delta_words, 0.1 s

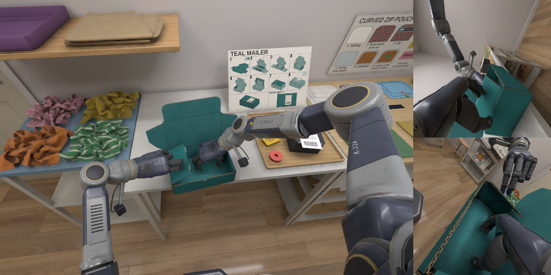R 8 650 425, -4 99 13, -98 -2 -19, 60, tips 14 8 124, 24 83 125, 6 83 125, -10 41 65, -21 40 59. L -126 563 367, 28 73 62, -94 34 2, 51, tips 15 -13 124, 23 -78 125, 7 -81 125, -10 -40 66, -21 -39 60. Base. Head -7 49. Camera 1488, 0 75 66, 100 0 0

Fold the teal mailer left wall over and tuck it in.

R right 2 down 15 ccw 1 close 2t501502501i501500501m500500500r500500500l500500500 L right 12 down 24 away 2 tipnear 4 tipright 1 open 2t500501500i501496501m500500500l500500500 B500500500 E501500
